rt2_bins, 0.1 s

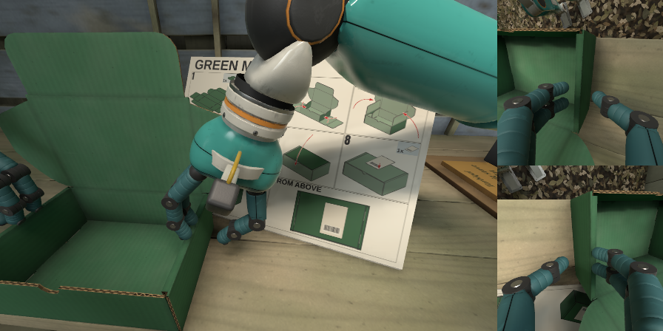R 381 -44 863, 16 33 -93, 38 85 37, 30, tips 0 -24 145, 12 23 147, -12 23 147. L 490 198 873, -13 -30 -94, 40 86 -33, 29, tips 0 24 146, 12 -22 147, -12 -22 146. Base. Head -20 30. Camera 192 -31 1060, 81 -30 -50, -34 -94 0

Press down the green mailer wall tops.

0 128 128 128 128 128 128 197 128 128 128 128 128 127 128 128 128 129 131 124 128 128 128 195 128 128 128 128 128 128 128 128 128 128 128 128 128 128
